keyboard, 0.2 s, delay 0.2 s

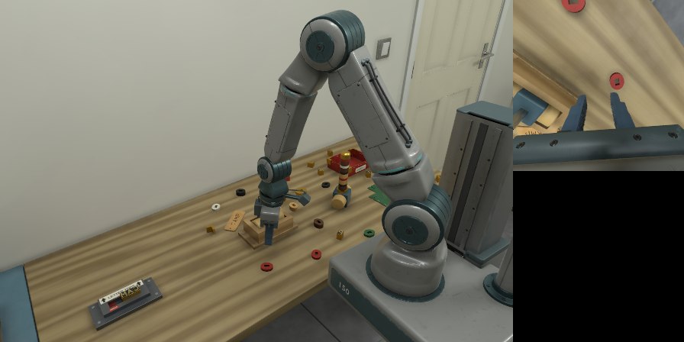R 11 682 815, -8 100 1, -13 0 -99, 34. Base. Camera 769, -2 50 87, 100 4 0

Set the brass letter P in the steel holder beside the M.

> d44 f4 w18 e5 l1
